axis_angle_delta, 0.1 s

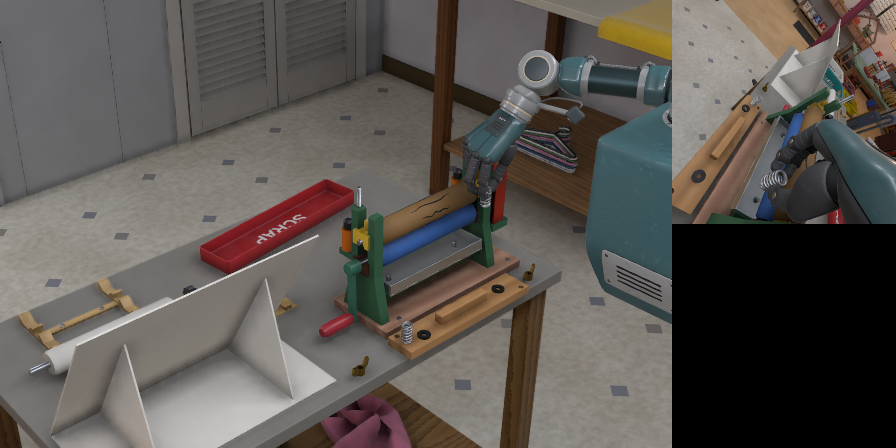R 543 -245 208, 14 0 -99, 4 100 0, 13, tips 15 31 124, 24 59 126, 6 60 124, -10 41 59, -22 41 54. Base. Camera -479 1069 1116, 63 -58 -51, -68 -73 -1

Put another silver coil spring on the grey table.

position: -2.4 -1.9 -4.9; rotation: 0.17 0.55 0.82 0.1; gripper: 0.0; thumb: 0.1 0.7 -0.1; index: -0.1 -0.6 -0.2; middle: 0.0 0.0 0.0; ring: 0.0 -0.1 0.1; little: 0.1 -0.1 0.1
